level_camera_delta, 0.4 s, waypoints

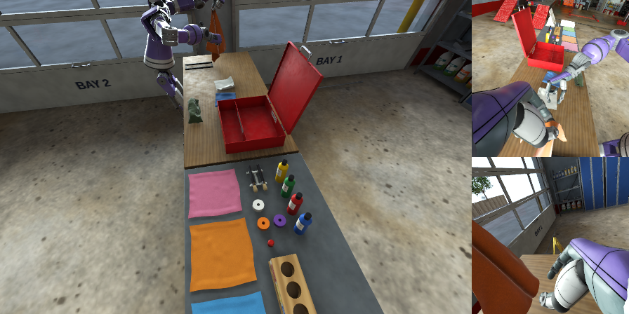R -171 606 1710, -18 65 73, 98 4 20, 14, tips 15 26 124, 16 67 125, 6 43 74, -10 40 66. L -185 427 1886, -61 77 -15, -51 -24 82, 0, tips 16 -41 123, 18 -54 124, 6 -45 63, -10 -43 55. Base. Camera 1734, -1 76 64, 100 2 0

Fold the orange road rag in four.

R499516494515481501501t500500500i500500500m500500500r500500499 L500500500500500500501t502485494i502515493m500500500r500501501 B500500500
